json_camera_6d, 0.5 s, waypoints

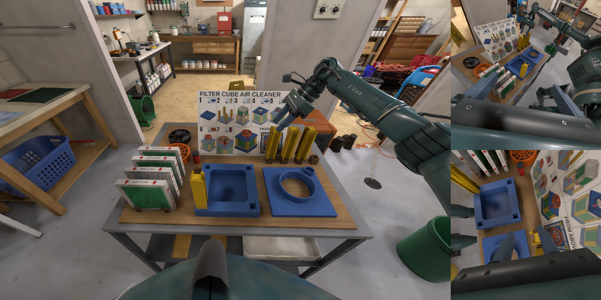R 194 -95 585, -51 64 57, 2 -66 75, 47. L -357 -43 177, 76 14 63, 46 58 -68, 110. Base. Head -4 41. Camera 549, 0 -75 -66
{"right": {"position": [0.194, -0.095, 0.585], "rotation": [-0.858, -0.397, -0.325, 0.018, -0.657, 0.753], "gripper": 0.047}, "left": {"position": [-0.357, -0.043, 0.177], "rotation": [0.457, -0.806, -0.375, 0.458, 0.575, -0.677], "gripper": 0.110}, "base": [0.000, 0.000, 0.000], "head": [-0.067, 0.720]}

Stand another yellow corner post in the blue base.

{"right": {"position": [0.216, -0.101, 0.605], "rotation": [-0.863, -0.391, -0.320, 0.019, -0.658, 0.753], "gripper": 0.047}, "left": {"position": [-0.357, -0.043, 0.177], "rotation": [0.457, -0.806, -0.376, 0.458, 0.575, -0.678], "gripper": 0.110}, "base": [0.000, 0.000, 0.000], "head": [-0.067, 0.720]}
